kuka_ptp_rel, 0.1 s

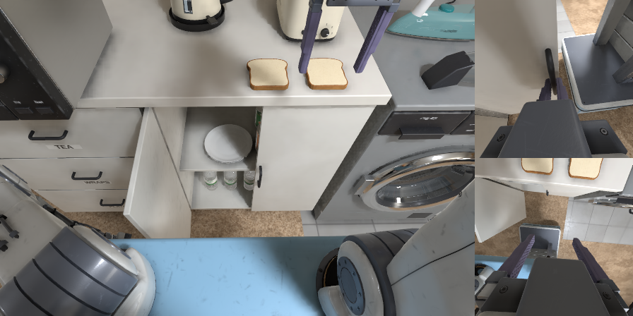R joints -5 -3 104 0 79 5, 588 -158 624, 0 0 -100, 0 -100 0, 80. L joints 57 102 84 -147 -49 -4, 444 254 18, -4 -81 -59, -100 6 0, 10. Torso joints 603. Camera 231 -1 886, 56 -1 -83, -1 -100 0

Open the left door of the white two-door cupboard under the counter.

R: PTP_REL {A1 -0.19, A2 0.08, A3 0.91, A4 0.23, A5 -1.26, A6 0.88}
L: PTP_REL {A1 0.02, A2 0.03, A3 -0.07, A4 -0.04, A5 -0.07, A6 -0.02}
L: GRIP(0.5)
